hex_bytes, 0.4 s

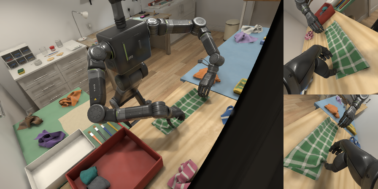R 61 757 629, 4 100 3, 75 -4 66, 45, tips 15 17 124, 21 77 125, 4 77 125, -13 78 121, -28 80 110. L 285 756 840, -3 100 -3, 70 4 71, 46, tips 15 -17 124, 21 -78 125, 4 -78 125, -13 -78 122, -28 -80 109. Base. Camera 1619, -11 64 76, 99 17 0

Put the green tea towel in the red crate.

7FD9767F78607F8800747800800800800800800800800800800800800800800800A276287F679D8157FD764800800800800800800800800800800800800800800800800800800
